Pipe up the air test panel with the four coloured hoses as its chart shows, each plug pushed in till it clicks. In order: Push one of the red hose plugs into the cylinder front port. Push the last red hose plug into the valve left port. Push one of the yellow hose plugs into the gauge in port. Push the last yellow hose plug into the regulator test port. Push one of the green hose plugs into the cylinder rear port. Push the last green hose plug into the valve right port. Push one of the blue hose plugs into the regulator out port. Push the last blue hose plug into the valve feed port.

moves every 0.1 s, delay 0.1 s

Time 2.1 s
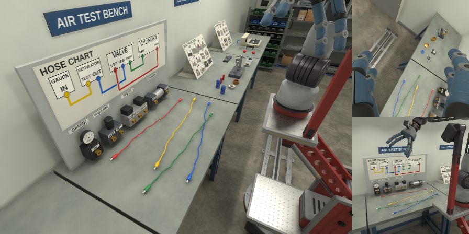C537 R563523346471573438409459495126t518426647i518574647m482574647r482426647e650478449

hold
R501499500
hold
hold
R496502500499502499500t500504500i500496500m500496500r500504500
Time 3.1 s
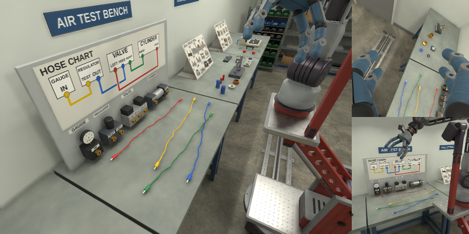C537 R551529346467571437407465510107t518438647i518562647m482562647r482438647e647477445

R458529508492517494500t500505500i500489500m500489500r500511500
R459529512493517494500t500505500i500489500m500489500r500511500
R460530515494518495500t500506500i500489500m500489500r500511500
R461530518494518495500t500507500i500489500m500489500r500511500
R462531521495519495500t500508500i500489500m500489500r500511500
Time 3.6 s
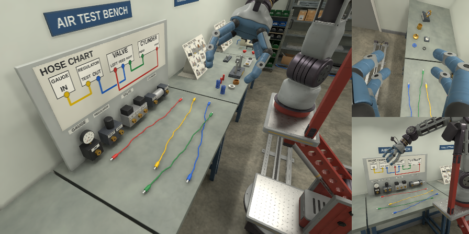C537 R529545352456567441412479542081t518448647i518546647m482546647r482454647e636477437

R464532525495519496500t500509500i500489500m500489500r500511500
R467532527496519496500t500509500i500488500m500488500r500512500
R468533531497519496500t500508500i500488500m500488500r500512500
R470533533497519496500t500509500i500489500m500489500r500511500
R473534535497519496500t500510500i500494500m500494500r500506500
